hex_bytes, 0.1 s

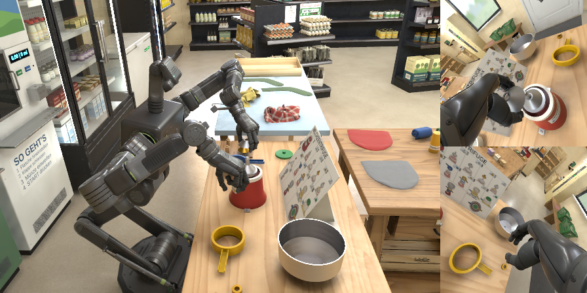R 10 621 901, 0 100 0, 100 0 -8, 26, tips 15 26 124, 24 67 126, 6 67 125, -10 40 66, -21 39 60. L 82 686 1285, 5 100 -7, -59 9 80, 44, tips 15 -17 124, 24 -79 125, 7 -73 124, -10 -43 56, -22 -42 51. Base. Camera 922, -2 47 88, 100 4 0

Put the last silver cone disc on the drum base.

7FC7FE801800800800BAA80080080080080080080080080080080080080080080082E7CF897800800800B26800800800800800800800800800800800800800800800800800800
